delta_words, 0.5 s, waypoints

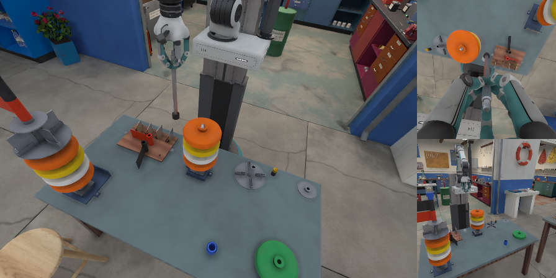R -94 332 640, 0 100 0, -47 0 88, 9, tips 0 -11 145, 11 -4 145, 8 10 146, -7 11 146, -12 -3 145. Base. Camera 913, 6 74 67, 100 -8 0

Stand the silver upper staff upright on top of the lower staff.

R right 89 up 28 near 55 ccw 8 open 32t500533472i461512461m474464453r526463452l541514456 B500500500
